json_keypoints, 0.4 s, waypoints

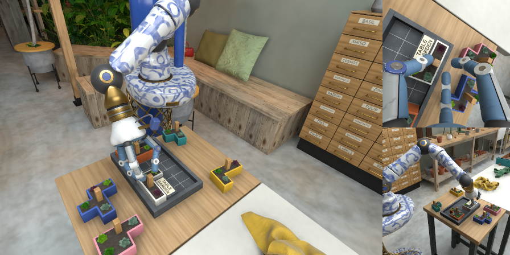R 629 -157 100, 52 19 -83, 34 -94 -1, 32, tips 0 -34 146, 16 9 146, -17 9 147. Base. Camera 1034 -193 522, -76 31 -57, 34 94 5
{"arm": {"points": [566.9, -180.0, 199.2, 620.7, -132.4, 99.7, 638.1, -181.0, 99.3], "thumb": [0.0, -33.7, 146.1], "index": [16.2, 9.2, 146.4], "middle": [-16.8, 9.2, 146.8]}, "base": [0.0, 0.0, 0.000]}

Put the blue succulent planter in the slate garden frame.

{"arm": {"points": [562.6, -263.3, 213.3, 617.7, -213.1, 115.7, 636.7, -261.7, 115.4], "thumb": [0.0, -34.5, 146.0], "index": [16.4, 9.2, 146.2], "middle": [-17.0, 9.2, 146.8]}, "base": [0.2, 0.1, 0.000]}
